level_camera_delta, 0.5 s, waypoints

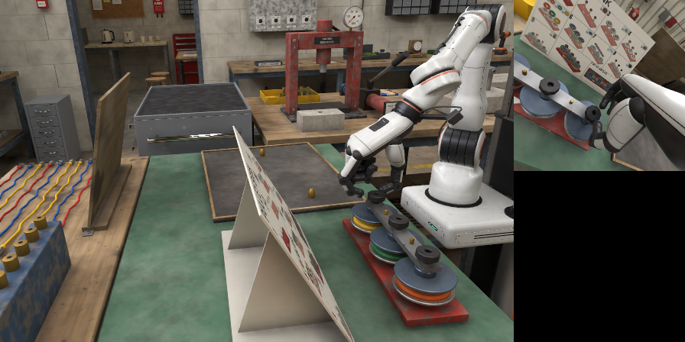R 251 406 836, 1 100 0, -99 1 -12, 18, tips 23 38 155, 24 94 156, 9 62 105, -14 57 94, -30 56 85. Base. Camera 501, -1 37 93, 100 3 0

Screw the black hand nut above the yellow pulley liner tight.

R516500468501499501507t501496499i499505500m500500500r500500500l500500500 B500500500
